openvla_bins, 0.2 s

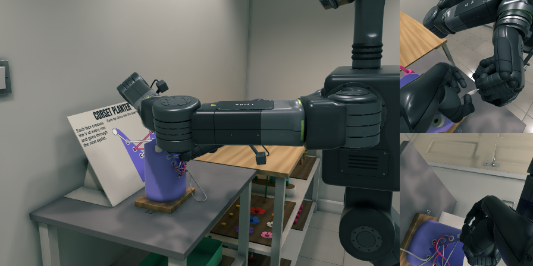R -36 68 1015, -54 40 74, -75 16 -64, 0, tips 18 37 106, 19 52 108, 6 46 63, -10 43 56, -22 42 51. L -46 61 1032, 21 97 -14, -76 7 -64, 6, tips 17 -32 106, 18 -62 108, 7 -44 74, -10 -40 66, -21 -39 60. Base. Camera 500, 1 -97 -25

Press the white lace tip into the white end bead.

128 128 128 128 128 128 0 128 128 128 128 128 128 128 128 128 128 128 128 128 128 128 128 129 128 128 128 128 17 128 128 128 128 128 128 128 128 128 128 128 128 128 128 128 128 128 128
